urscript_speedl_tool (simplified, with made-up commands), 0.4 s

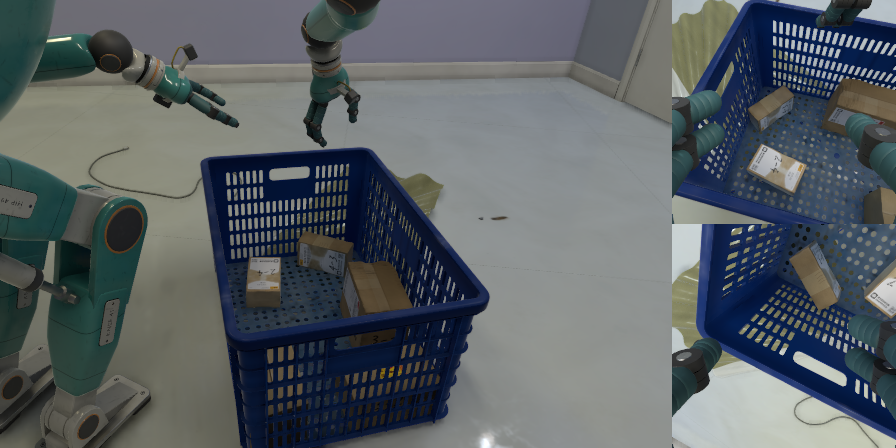R 24 421 1079, 17 94 30, -74 32 -60, 79, tips 0 -49 146, 12 47 147, -12 47 147. L -208 377 1012, 72 57 40, 48 1 -88, 78, tips 0 48 146, 12 -46 147, -12 -46 147. Camera 882, 3 53 85, 100 -6 0

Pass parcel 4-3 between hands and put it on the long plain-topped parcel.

right: speedl(in_tool([-0.083, -0.063, 0.052, -0.22, -0.09, -0.72]), a=5)
right: rq_move(93)
right: set_thumb([0.000, 0.000, 0.000])
right: set_index([0.000, 0.000, 0.000])
right: set_middle([0.000, 0.000, 0.000])
left: speedl(in_tool([0.149, 0.031, 0.058, -0.30, 0.21, 0.62]), a=5)
left: rq_move(97)
left: set_thumb([0.000, 0.000, 0.000])
left: set_index([0.000, 0.000, 0.000])
left: set_middle([0.000, 0.000, 0.000])
